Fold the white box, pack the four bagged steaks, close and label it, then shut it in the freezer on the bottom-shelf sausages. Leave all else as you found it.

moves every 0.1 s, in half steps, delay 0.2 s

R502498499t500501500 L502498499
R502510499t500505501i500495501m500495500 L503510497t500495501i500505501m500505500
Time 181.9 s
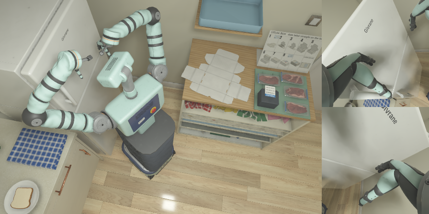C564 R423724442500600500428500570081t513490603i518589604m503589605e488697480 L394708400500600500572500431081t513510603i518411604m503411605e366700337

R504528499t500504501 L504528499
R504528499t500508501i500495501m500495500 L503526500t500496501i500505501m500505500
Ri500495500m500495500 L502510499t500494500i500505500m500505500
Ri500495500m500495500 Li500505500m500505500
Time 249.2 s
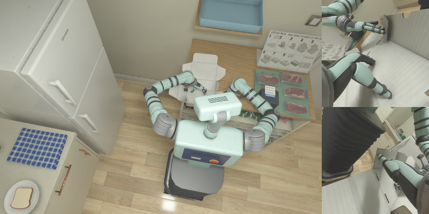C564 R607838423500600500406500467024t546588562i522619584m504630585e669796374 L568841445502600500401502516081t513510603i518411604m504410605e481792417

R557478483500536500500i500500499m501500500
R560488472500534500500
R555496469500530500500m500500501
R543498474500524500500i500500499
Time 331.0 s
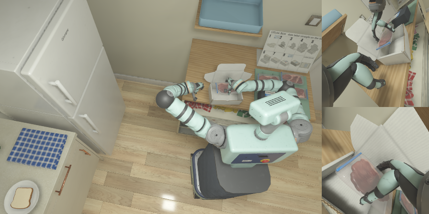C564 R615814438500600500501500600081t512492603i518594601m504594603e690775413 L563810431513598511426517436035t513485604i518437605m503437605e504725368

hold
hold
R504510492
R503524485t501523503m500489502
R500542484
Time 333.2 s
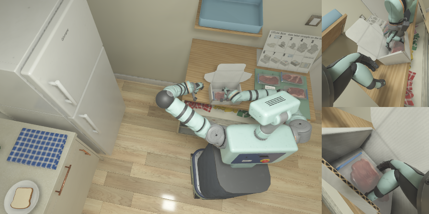C564 R616840435500600500501500600081t513489603i518595601m504595603e690792408 L563810431513598511426517436035t513485604i518437605m503437605e504725368

Rt500495498i500505497m500504497
Rt500491495m500503498
Rt500490495i500503499m500500499
R503494497t499492495i500500501m500498502
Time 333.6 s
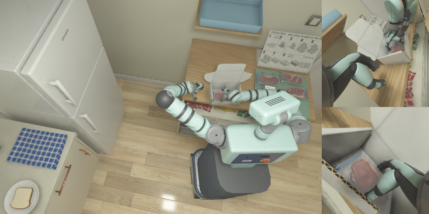C564 R616840435500600500501500600081t513487602i518599598m504599600e690792408 L563810431513598511426517436035t513485604i518437605m503437605e504725368

R503484497t501495496i500498502m500497502
R500458497t500498497i500496502
R500430497t496500498i500495502
R503410497t497503502
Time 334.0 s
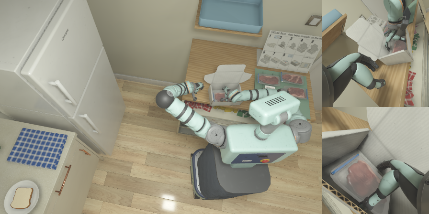C564 R616836435500600500501500600081t514479597i518598599m504596602e690790409 L563810431513598511426517436035t513485604i518437605m503437605e504725368

R510402499t496503502
R535418501t501502503
R565438505500504500500
R587454507t503501501
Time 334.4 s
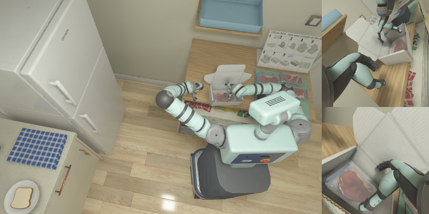C564 R619817435500600500501500600081t510483599i518595600m504596602e694778412 L563810431513598511426518436035t513485604i518437605m503437605e504725368

R602468506500504500500
R608480503499506498500
R609490502499506498500
R611496501499506498500e593504442
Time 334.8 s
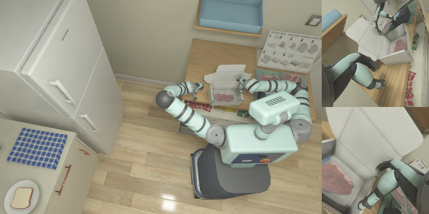C564 R639810437500600500504500600081t513484600i518595600m504596602e713773407 L563810431513598511426517436035t513485604i518437605m503437605e504725368

R612496499499506498500
R609496499499506498500
R609496499500506500500
R609496499
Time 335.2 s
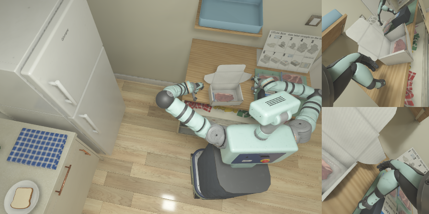C564 R664809438500600500508500600081t513484600i518595600m504596602e733772392 L563810431513598511426517436035t513485604i518437605m503437605e504725368

R608496498499504498500
R607496499499506498500
R606494502502506499500
R605494500502506499500
